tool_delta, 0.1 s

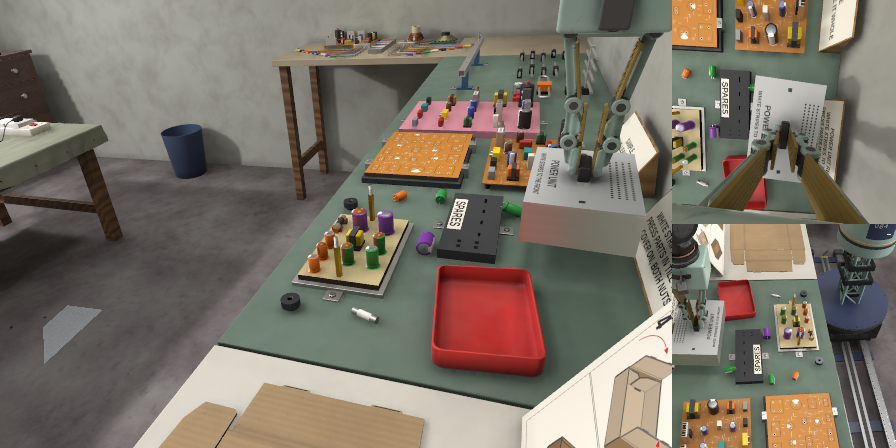R 320 267 628, -2 100 0, 91 1 -41, 15. Camera 417, -4 48 88, 100 9 0

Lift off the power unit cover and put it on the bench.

R500500532498501500492
